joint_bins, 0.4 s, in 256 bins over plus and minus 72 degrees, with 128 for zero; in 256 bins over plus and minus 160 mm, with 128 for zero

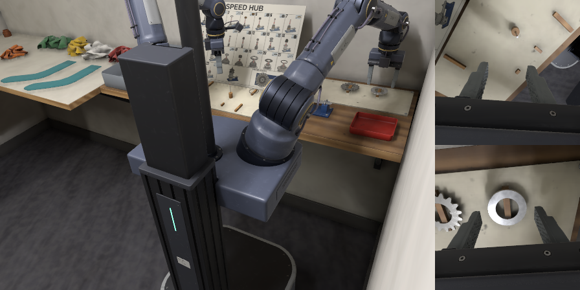R joints 4 58 -22 51 -1 68 -15, 626 -358 892, 0 0 -100, 0 -100 0, 72. L joints -3 16 6 116 -26 55 -31, 385 195 976, 1 0 -100, -84 -54 0, 52. Torso joints 518. Base. Camera -661 -476 1501, 67 46 -58, 51 -86 -9

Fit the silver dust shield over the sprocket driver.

129 131 128 130 128 123 128 167 128 128 128 128 128 128 128 119 128 128 128 128
